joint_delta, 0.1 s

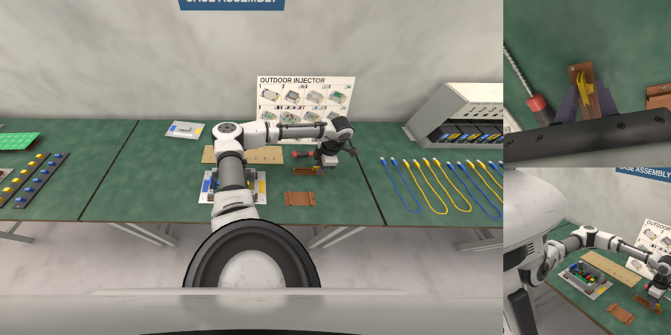R joints -17 81 93 101 -80 -88 6, 656 -289 32, 0 -1 -100, -100 2 0, 30. Torso joints 649. Base. Head 0 55. Camera 242 0 629, 57 0 -82, 0 -100 0

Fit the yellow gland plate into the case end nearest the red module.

R499496504501506504500470 B500500500 E500500
